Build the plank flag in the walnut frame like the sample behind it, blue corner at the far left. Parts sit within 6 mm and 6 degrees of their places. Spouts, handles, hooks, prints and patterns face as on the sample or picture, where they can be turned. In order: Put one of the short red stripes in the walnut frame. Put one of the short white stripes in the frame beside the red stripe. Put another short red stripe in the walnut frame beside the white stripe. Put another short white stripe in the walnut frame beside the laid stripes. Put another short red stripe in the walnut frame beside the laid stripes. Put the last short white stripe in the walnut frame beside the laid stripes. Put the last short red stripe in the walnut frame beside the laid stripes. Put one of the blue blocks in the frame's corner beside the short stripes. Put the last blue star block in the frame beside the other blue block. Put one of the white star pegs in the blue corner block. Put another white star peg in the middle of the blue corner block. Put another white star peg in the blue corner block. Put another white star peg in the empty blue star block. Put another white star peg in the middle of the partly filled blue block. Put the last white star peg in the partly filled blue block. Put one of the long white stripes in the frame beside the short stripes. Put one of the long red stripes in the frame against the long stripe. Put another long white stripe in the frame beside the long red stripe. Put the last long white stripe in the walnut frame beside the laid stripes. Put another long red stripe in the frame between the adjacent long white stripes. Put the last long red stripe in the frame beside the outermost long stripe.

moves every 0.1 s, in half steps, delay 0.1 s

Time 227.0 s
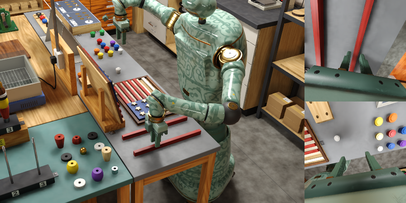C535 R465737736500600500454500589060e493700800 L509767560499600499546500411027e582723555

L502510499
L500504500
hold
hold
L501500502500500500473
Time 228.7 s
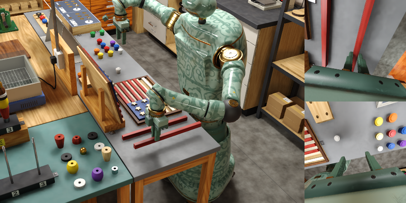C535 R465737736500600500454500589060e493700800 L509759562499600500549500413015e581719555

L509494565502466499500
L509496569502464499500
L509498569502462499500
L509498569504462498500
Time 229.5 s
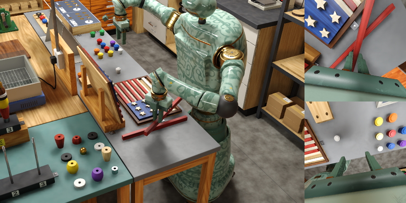C535 R465737736500600500454500589060e493700800 L513758590499600501586502449015e577714555

L507498570504462498500
L509498569504464498500
L509498569502464499500
L509498569502464499500
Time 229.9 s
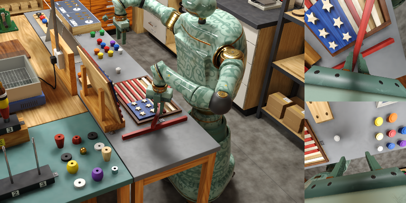C535 R465737736500600500454500589060e493700800 L514758605499600503597502475015e571711556

L509498569502462499500
L509498569502462499500
L507498570502464499500
L507496570503464501500
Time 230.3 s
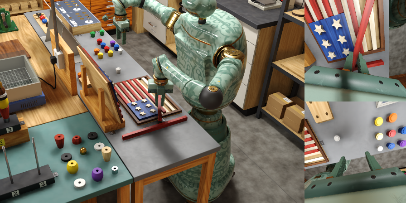C535 R465737736500600500454500589060e493700800 L516758620498600503600502503015e562708560

L509498569503464501500
L509498569504464498500
L508498567504464498500
L507500565503464501500e455488535
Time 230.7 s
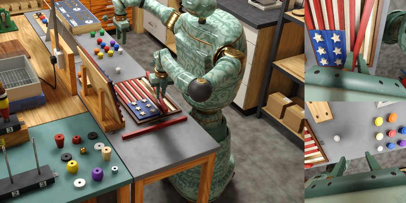C535 R465737736500600500454500589060e493700800 L517758634498600504596501529015e552703566

L507508548503474501500
L504514527502486499500
L503512510
L502506504500498500500
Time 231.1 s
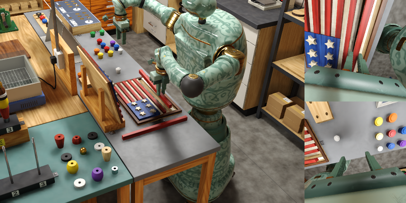C535 R465737736500600500454500589060e493700800 L518760643497600505589501545015e544702571

L501502502
L501500502
hold
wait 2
L502512499498498501500
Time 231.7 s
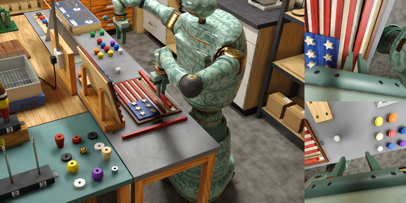C535 R465737736500600500454500589060e493700800 L518761643497600505589501545015e544703572

L502524499497498499500
L504522498
L505516496
L505510496497500499500
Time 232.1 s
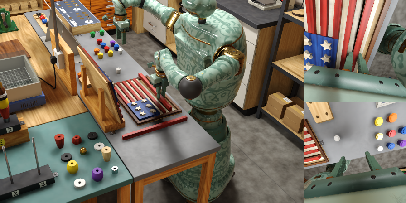C535 R465737736500600500454500589060e493700800 L519764643497600504589501546015e543705572

L501506497495500498500
L498504501495500498500
L499504503495500498500
L498504501
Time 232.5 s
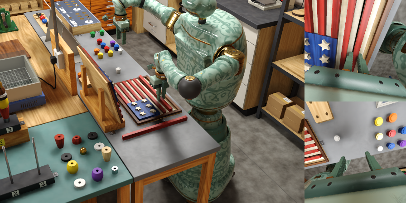C535 R465737736500600500454500589060e493700800 L519766643499600501589501546015e542705573

L496502500497500499500
hold
hold
L501500502
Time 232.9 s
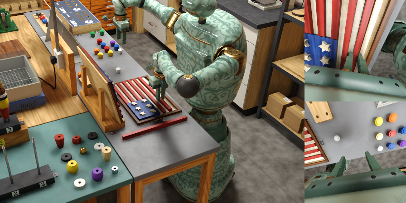C535 R465737736500600500454500589060e493700800 L518767643500600498589501546015e541705575

hold
L501502502
hold
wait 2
L501500502500500500510
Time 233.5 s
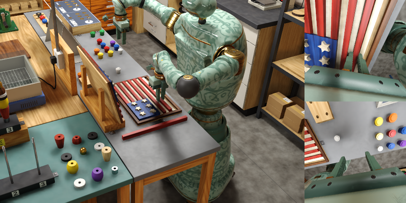C535 R465737736500600500454500589060e493700800 L518767643500600499589501546015e541705575

L500500500500500500505
hold
L500498500
L501496502
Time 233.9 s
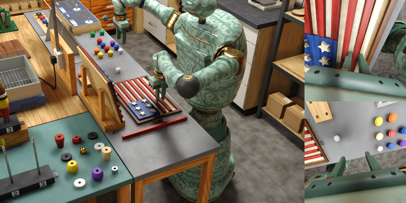C535 R465737736500600500454500589060e493700800 L518767643500600499589501546020e541705575

L501492502
L502486499
L502482499
L501476497500502500507
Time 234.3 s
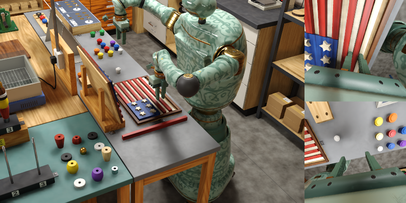C535 R465737736500600500454500589060e493700800 L518765643500600499589501546020e541704575

L497468493500506500500
L492472479500516500500
L487486464500528500500
L484498452500536500500
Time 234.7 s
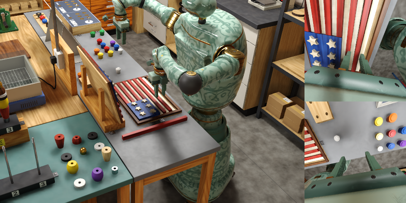C535 R465737736500600500454500589060e493700800 L517760640499600499593501538027e543700573

L482502449499540498500e529530473
L482502449500540500500
L482502449500538500500
L482502449500540500500
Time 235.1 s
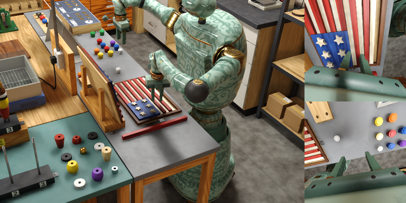C535 R465737736500600500454500589060e493700800 L513760629499600499599501510027e549706567

L482502449500540500500
L482502449500540500500
L482502449500540500500
L482502449500540500500
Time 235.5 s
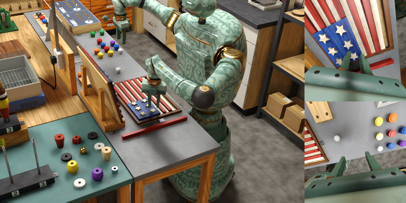C535 R465737736500600500454500589060e493700800 L509761618500600499598500480027e555710563

L483502451498540501500
L483500451498538501500
L482502449500538500500
L482502449500540500500
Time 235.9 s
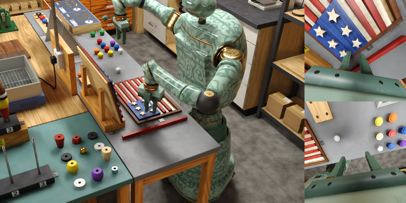C535 R465737736500600500454500589060e493700800 L505761607499600499588500453027e560714561

L483502451500540500500
L483502451501540502500
L482502449501540502500
L482502449500540500500
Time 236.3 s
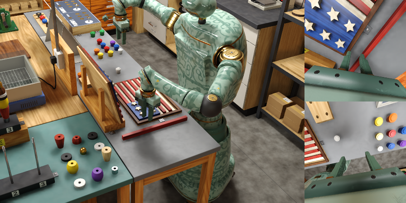C535 R465737736500600500454500589060e493700800 L501762596499600500570500429027e563718560

L481502451500540500500e502522504
L485506459498534501500
L491512471498522501500
L495512485500512500500
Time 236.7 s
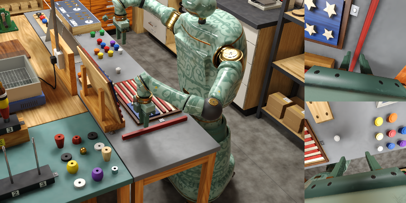C535 R465737736500600500454500589060e493700800 L497763586499600499549500413027e564722560

L498508492500506500500
L498502496
hold
L501500502
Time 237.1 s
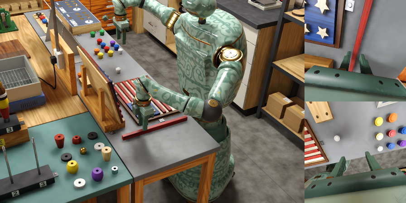C535 R465737736500600500454500589060e493700800 L496764585499600499546500411027e564724561

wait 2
L502500499500502500500
hold
L500498500
hold
L501504502
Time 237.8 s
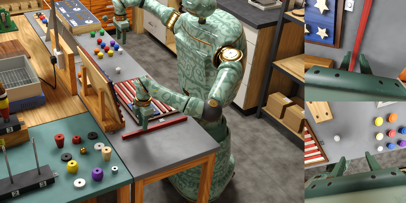C535 R465737736500600500454500589060e493700800 L496764585499600499545500411027e564724561

L503512501
L502518499
L502518499
L500514500
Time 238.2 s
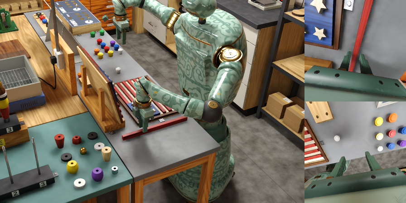C535 R465737736500600500454500589060e493700800 L496767584499600499545500411027e564725561

L500508500
hold
hold
L503498501500502500473
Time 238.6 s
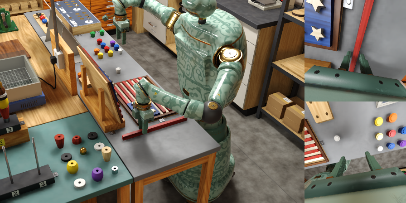C535 R465737736500600500454500589060e493700800 L496769584499600499545500411027e564727561

hold
hold
L500500500
L500498500
L500492500
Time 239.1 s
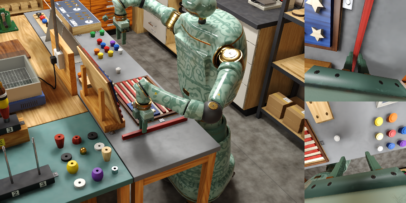C535 R465737736500600500454500589060e493700800 L496769584499600499544500410015e565727561

L500484500
L501474502
L501468502500498500500
L502462504500496500500
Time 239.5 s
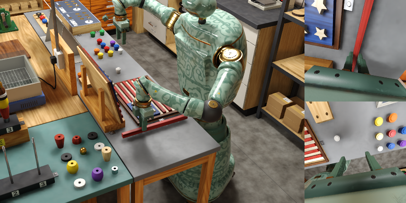C535 R465737736500600500454500589060e493700800 L496765585499600499544500410015e564725561

L503460507500494500500
L510468522499484498500
L520482537500472496500
L523492549500466496500
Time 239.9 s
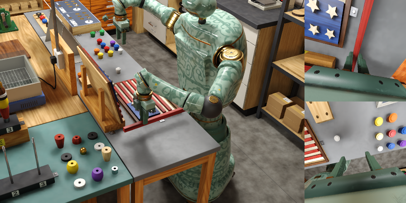C535 R465737736500600500454500589060e493700800 L498758588500600499552499415015e563719560

L527496551501464493500
L527498551501464493500
L525498552501462493500
L525498552499462494500
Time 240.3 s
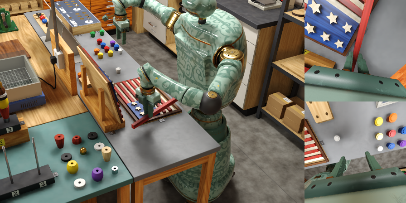C535 R465737736500600500454500589060e493700800 L503758599504600500573497432015e562714560

L525496552499464494500
L525496552502464495500
L525498552502464495500
L526498550499464494500
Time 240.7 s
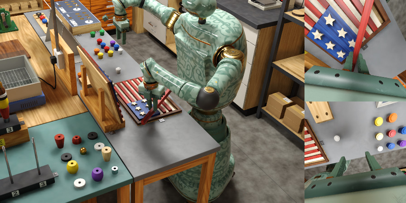C535 R465737736500600500454500589060e493700800 L509758610508600502589493455015e559710561

L524498550499464494500
L525496552502462495500
L525498552502462495500
L525498552501464493500
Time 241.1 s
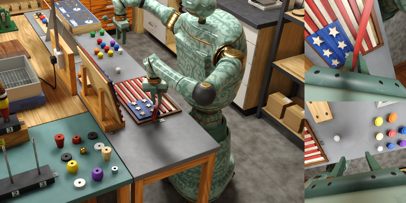C535 R465737736500600500454500589060e493700800 L514758621511599505598490481015e556706563

L525498552501464493500
L525496552500464496500
L525498552500464496500e480494514
L523498553501464493500
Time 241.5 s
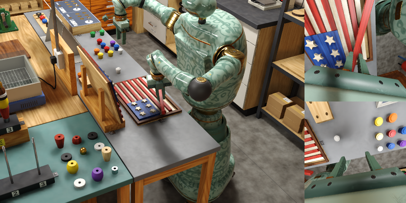C535 R465737736500600500454500589060e493700800 L519758632513599508599486508015e552702566

L523498553501464493500
L523498553502464495500
L524500550502466495500
L516508534501474497500
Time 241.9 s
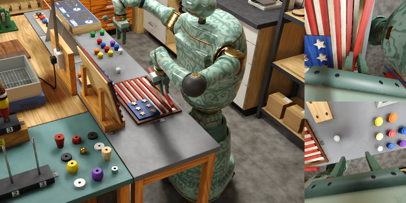C535 R465737736500600500454500589060e493700800 L524758643515598512592481534015e547700570

L510514520501486497500
L504512509502494499500
L502506504500498500500
L501502502
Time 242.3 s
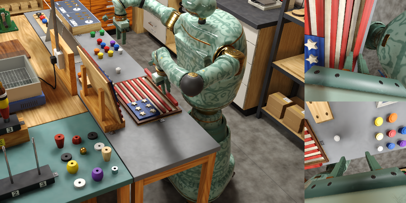C535 R465737736500600500454500589060e493700800 L526760647515598514588480543015e544701572

L501500502
hold
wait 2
L504508498
L504518498
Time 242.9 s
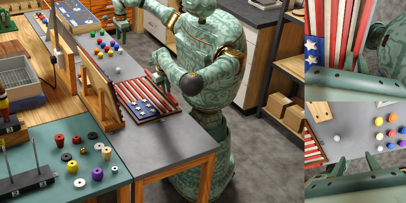C535 R465737736500600500454500589060e493700800 L526760647515598514588480543015e544701572

L500520496
L496516495
L493508495
L492502493499498503500
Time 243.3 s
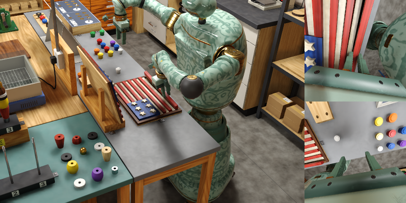C535 R465737736500600500454500589060e493700800 L526764647515598514588480543015e544704572

L496500495496498506500
L500500500494500512500
L501500502492500515500
L503502501493500517500
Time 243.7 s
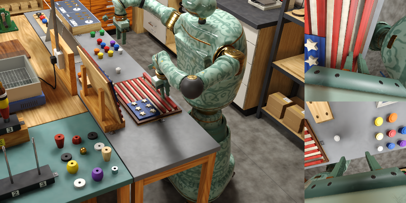C535 R465737736500600500454500589060e493700800 L525765646511599512588485544015e544703572

L503504501493500517500
L504504500494500514500
L504506500495500509500
L506506499496500506500
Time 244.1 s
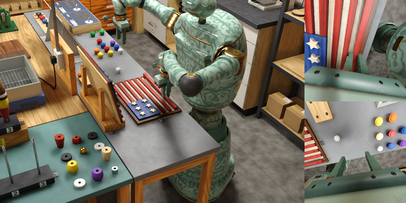C535 R465737736500600500454500589060e493700800 L525766646499600506589498545015e543702573

L505506497496500502500
L502504499496500500500
L502504499496500497500
L502504499496500497500
